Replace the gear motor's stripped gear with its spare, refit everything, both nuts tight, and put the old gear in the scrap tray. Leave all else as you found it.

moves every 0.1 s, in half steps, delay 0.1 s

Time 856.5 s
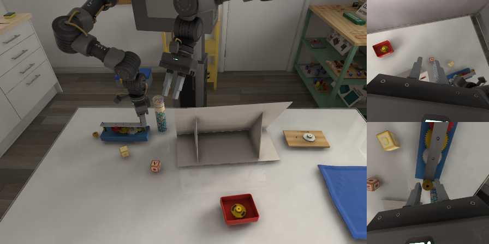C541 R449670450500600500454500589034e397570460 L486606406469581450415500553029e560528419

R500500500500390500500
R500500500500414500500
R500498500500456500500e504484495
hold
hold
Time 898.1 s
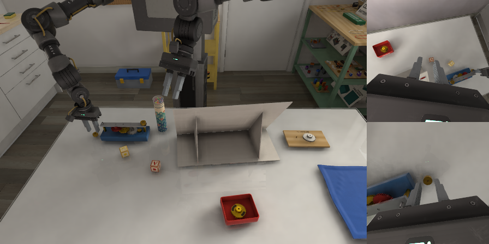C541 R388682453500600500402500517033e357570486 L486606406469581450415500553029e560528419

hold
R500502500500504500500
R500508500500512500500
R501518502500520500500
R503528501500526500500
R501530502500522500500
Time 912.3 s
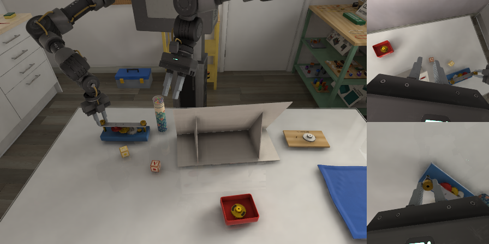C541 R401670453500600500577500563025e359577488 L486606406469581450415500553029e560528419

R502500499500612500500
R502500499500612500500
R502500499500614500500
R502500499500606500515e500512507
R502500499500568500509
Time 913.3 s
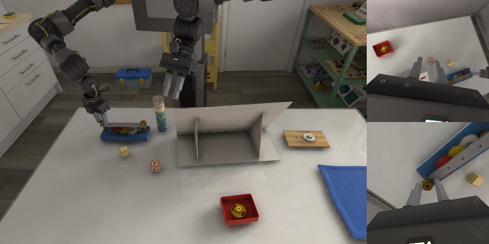C541 R402670453500600500589500454034e359580489 L486606406469581450415500553029e560528419

R500500500500392500500
R500500500500386500500e499480491
R500498500500386500500
R500498500500386500500
R500500500500388500500
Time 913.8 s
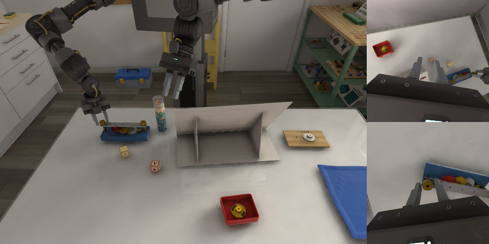C541 R402670453500600500589500546034e359576487 L486606406469581450415500553029e560528419

R501500502500388500500e501482490
R501500502500388500500
R500498500500386500500
R500500500500386500500e501480490
R500500500500388500500
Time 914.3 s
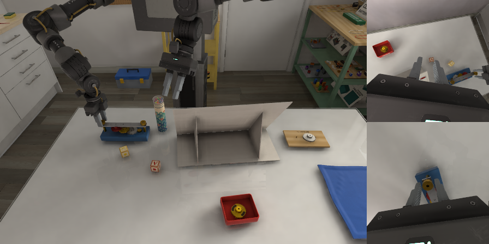C541 R402670453500600500508500600034e359572485 L486606406469581450415500553029e560528419

R500500500500388500500
R500498500500386500500
R500498500500386500500e505476488
R500500500500388500500
R500500500500388500500
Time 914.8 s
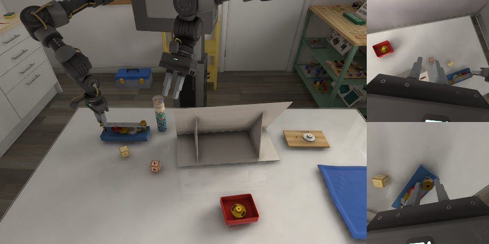C541 R402670453500600500420500560034e360567482 L486606406469581450415500553029e560528419

R500500500500388500500
R500500500500388500500e508476486
R500500500500388500500
R501498502500388500500
R501498502502386499500e498498501
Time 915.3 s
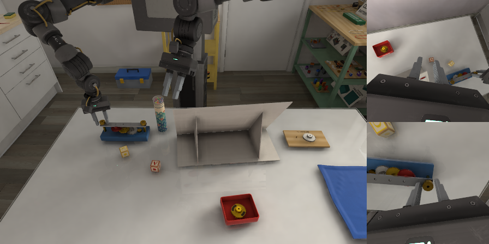C541 R402670453500600500406499465034e362562479 L486606406469581450415500553029e560528419

R500500500500388500500
R498500501500388500500e498506504
R500500500500388500500
R500500500500394500500e498498501
R500500500500430500500
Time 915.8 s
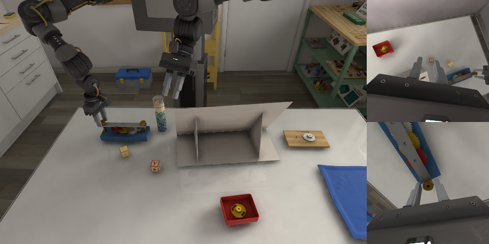C541 R402670453500600500479500402034e362561478 L486606406469581450415500553029e560528419

R500500500500472500500
R500500500
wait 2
R500498500
R500498500500500500488
R500498500
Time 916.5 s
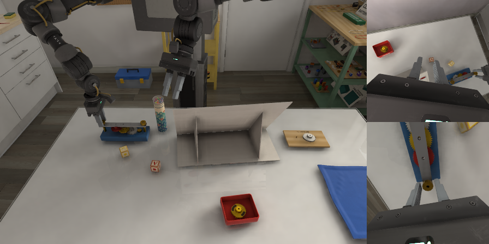C541 R402670453500600500500500400034e362561478 L486606406469581450415500553029e560528419

hold
hold
R500498500500508500500
R500498500500546500496
R500498500500586500500
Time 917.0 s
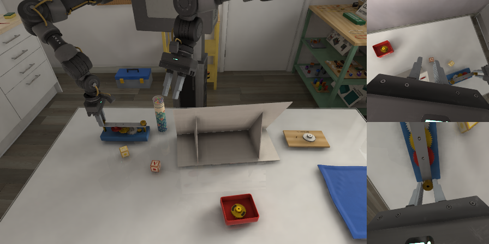C541 R402670453500600500498500400025e362561478 L486606406469581450415500553029e560528419

R500498500500608500500
R500498500500612500500
R500500500500612500500
R500500500500614500500
R501500502500614500500e496516509
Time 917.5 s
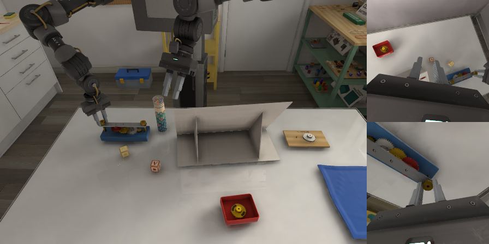C541 R402670453500600500422500438025e360566481 L486606406469581450415500553029e560528419

R501500502500614500500
R501500502500612500500
R501500502500612500500
R501500502500612500500
R501500502500612500500e498516508
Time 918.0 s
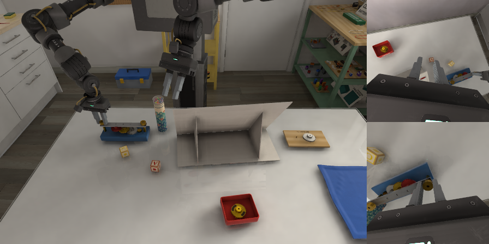C541 R401670453500600500406500534025e359571484 L486606406469581450415500553029e560528419

R501500502500614500500
R503500501500614500500
R503500501500614500500
R503500501500614500500e500514507
R503500501500614500500
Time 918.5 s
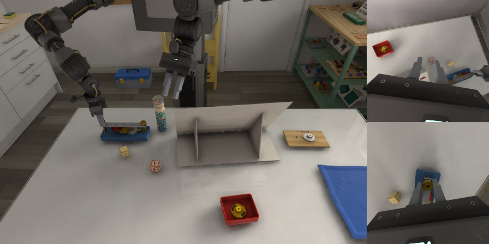C541 R401670453500600500478500597025e359576487 L486606406469581450415500553029e560528419

R502500499500612500500e500500500
R502500499500614500500e499496498
R502500499500614500500
R502500499500614500500e500500500
R502500499500614500500e499494498
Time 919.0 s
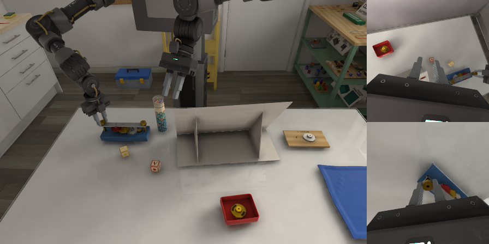C541 R401670453500600500570500571025e359577488 L486606406469581450415500553029e560528419

R502500499500612500500
R502500499500612500500
R502500499500612500500
R502500499498606501515
R502500499498568501509e500508504
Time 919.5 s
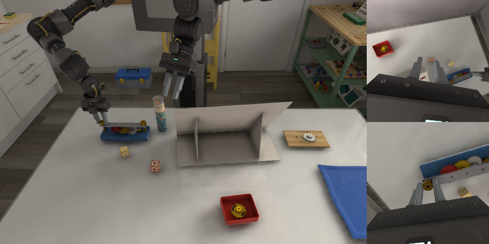C541 R402670453500600500598500478025e359579489 L486606406469581450415500553029e560528419

R500500500500528500500
hold
hold
R500500500
R500500500500492500500
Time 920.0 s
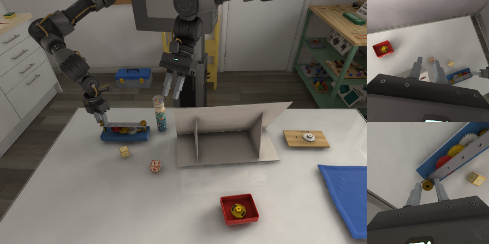C541 R402670453500600500586500450034e359580489 L487606406469581450415500553029e560528419

R500500500500454500500
R500500500500414500500
R500498500500392500500e499482491
R500498500500388500500
R500498500500386500500
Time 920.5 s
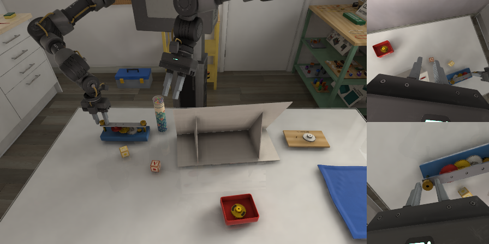C541 R402670453500600500600500497034e359578488 L486606406469581450415500553029e560528419

R503500501500388500500e501482490
R500500500500388500500
R500500500500388500500
R500500500500386500500e501480490
R500500500500388500500
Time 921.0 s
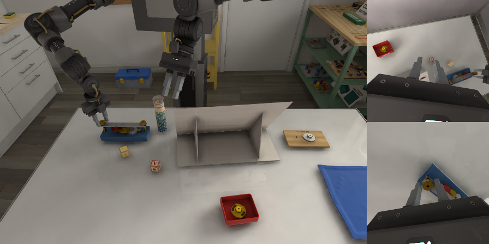C541 R401670453500600500555500583034e359574486 L486606406469581450415500553029e560528419

R500498500500388500500
R501498502500388500500
R500500500500388500500e503480489
R500500500500386500500
R500500500500386500500
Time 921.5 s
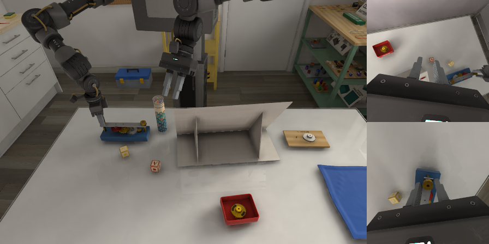C541 R402670453500600500459500591034e360569483 L486606406469581450415500553029e560528419

R500498500500388500500e505476488
R500500500500388500500
R500500500500388500500
R500500500500386500500
R500498500500388500500
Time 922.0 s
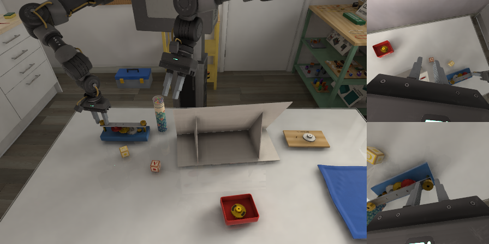C541 R402670453500600500401500514034e361564480 L486606406469581450415500553029e560528419

R500500500500386500500
R500500500500388500500e502492496
R501500502500388500500
R501500502500388500500e500500500
R500498500502386499500
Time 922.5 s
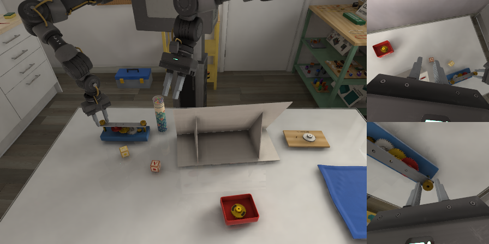C541 R402670453500600500435499424034e363561478 L486606406469581450415500553029e560528419

R500498500502394499500e498500501
R499498498500432500500
hold
R500500500500496500500
hold
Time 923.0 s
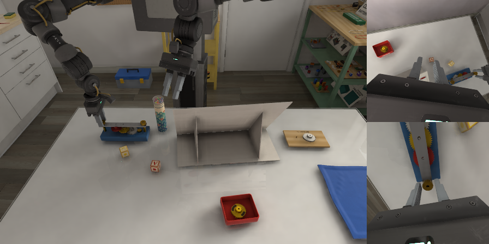C541 R402670453500600500500500400034e363560478 L486606406469581450415500553029e560528419

hold
R500500500500500500488
hold
hold
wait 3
R500500500500524500495
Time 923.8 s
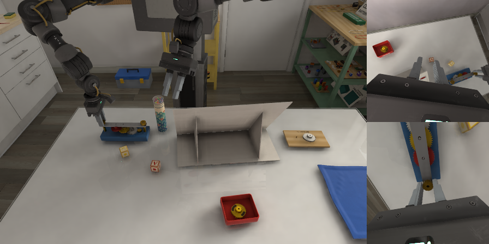C541 R402670453500600500500500400025e363561478 L486606406469581450415500553029e560528419

R500500500500568500500
R500500500500600500500
R500500500500610500500
R500500500500612500500
R500500500500612500500
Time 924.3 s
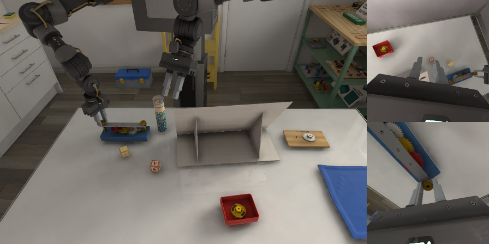C541 R402670453500600500443500418025e361564480 L486606406469581450415500553029e560528419

R500500500500612500500
R500500500500614500500e496516509
R500500500500614500500
R500500500500614500500
R500500500500612500500
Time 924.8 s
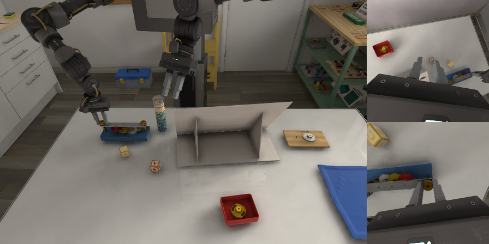C541 R401670453500600500400500504025e359569483 L486606406469581450415500553029e560528419

R501500502500614500500
R501500502500614500500e501514506
R501500502500612500500
R503500501500614500500
R503500501500612500500
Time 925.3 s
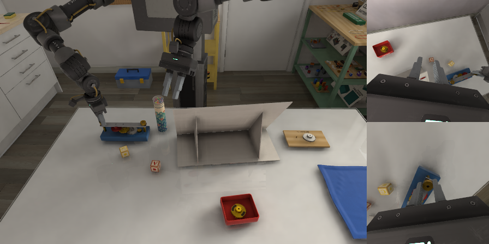C541 R401670453500600500450500587025e359574486 L486606406469581450415500553029e560528419

R502500499500614500500
R502500499500612500500e500512504
R502500499500614500500e501498497
R502500499500612500500
R502500499500614500500e501504502
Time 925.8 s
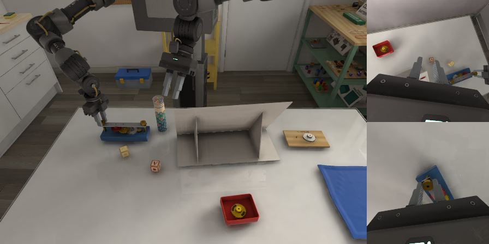C541 R401670453500600500546500589025e359577488 L486606406469581450415500553029e560528419

R502500499500614500500e501496497
R502500499500612500500
R502500499500614500500e498506504
R502500499499614498500
R502500499499614498500
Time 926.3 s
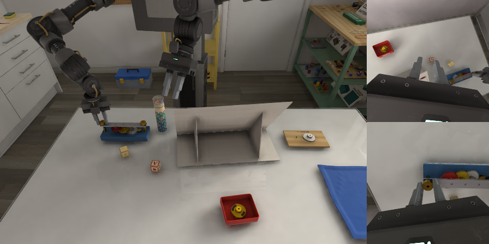C541 R401671453500600500600500508025e359578488 L486606406469581450415500553029e560528419

R502500499500588500514
R502500499500546500509
hold
R500500500
R500500500500474500500
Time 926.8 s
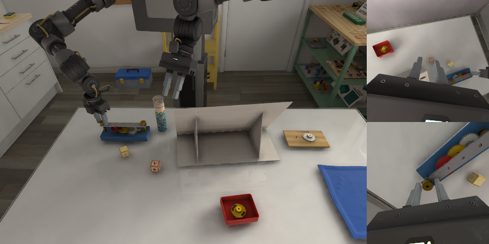C541 R402671453500600500586500449034e359581489 L486606406469581450415500553029e560528419

R498500501500432500500e499484494
R500500500500400500500
R500500500500388500500
R500500500500388500500
R500498500500386500500e499480491
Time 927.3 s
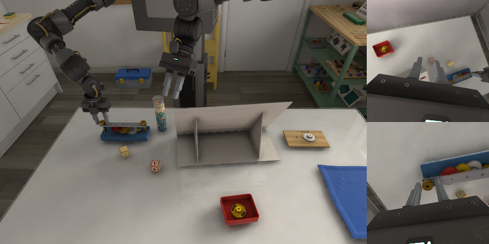C541 R402671453500600500600500507034e359578488 L486606406469581450415500552029e560528419

R501500502500386500500
R500500500500388500500
R501500502500386500500e501482490
R500498500500386500500
R500498500500386500500
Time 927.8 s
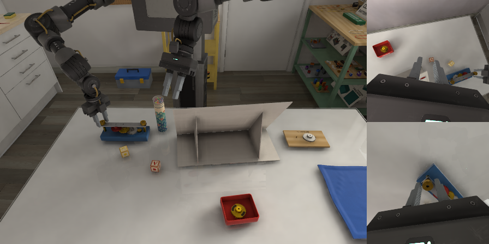C541 R402671453500600500547500588034e359574486 L486606406469581450415500553029e560528419

R500500500500386500500e503480489
R498500501500388500500
R500498500500388500500
R500500500500388500500
R500500500500386500500e506478487
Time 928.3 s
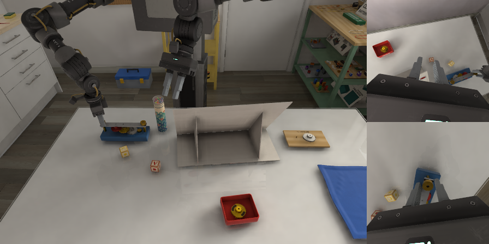C541 R402671453500600500450500587034e360569483 L486606406469581450415500553029e560528419

R500500500500388500500
R500498500500386500500
R501500502500388500500
R500498500500388500500e510478485
R500500500500388500500
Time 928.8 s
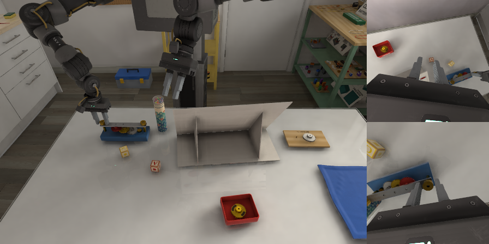C541 R402671453500600500400500504034e361564480 L486606406469581450415500553029e560528419

R500500500500386500500e505488493
R500500500500386500500e498498501
R500498500500388500500
R500500500500386500500e498498501
R500500500500386500500
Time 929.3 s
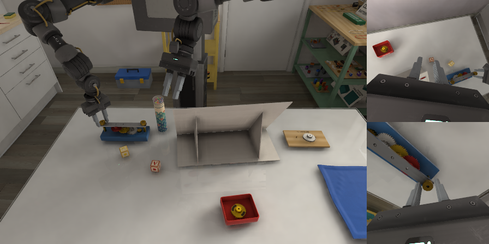C541 R402671453500600500443500418034e363561478 L486606406469581450415500553029e560528419

R500500500500412500500e498504504
R502498499500454500500
hold
hold
R499500503500500500481
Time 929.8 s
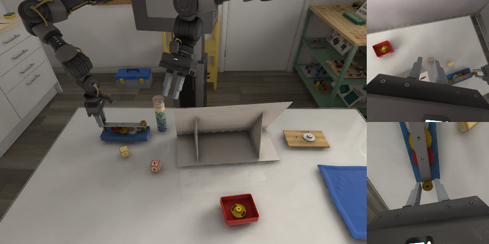C541 R402671453500600500500500400034e363561478 L486606406469581450415500553029e560528419

hold
hold
R500500500
R500500500500508500500
R500500500500544500500
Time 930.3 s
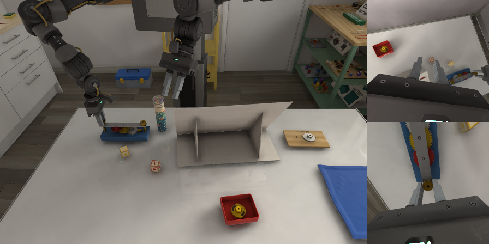C541 R402671453500600500500500400025e362561478 L486606406469581450415500553029e560528419

R500500500500584500500
R500500500500606500500
R500500500500610500500
R500500500500612500500
R500500500500610500500e494518510
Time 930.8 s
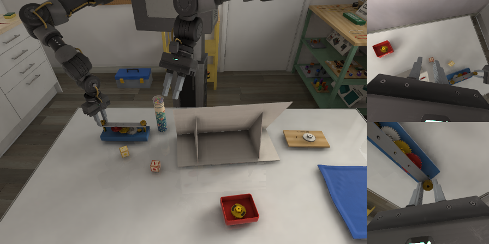C541 R402671453500600500436500423025e361565481 L486606406469581450415500553029e560528419

R500500500500610500500
R500500500500612500500
R500500500500612500500e496516509
R500500500500612500500
R501500502500610500500
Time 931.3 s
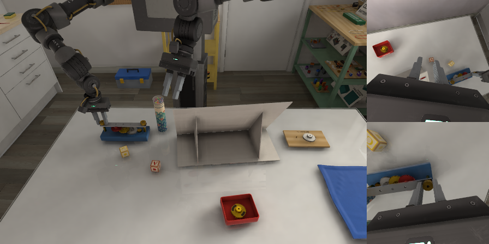C541 R401671453500600500401500511025e360570484 L486606406469581450415500553029e560528419

R501500502500612500500
R501500502500612500500e498514508
R502500499500610500500
R502500499500612500500
R502500499500612500500
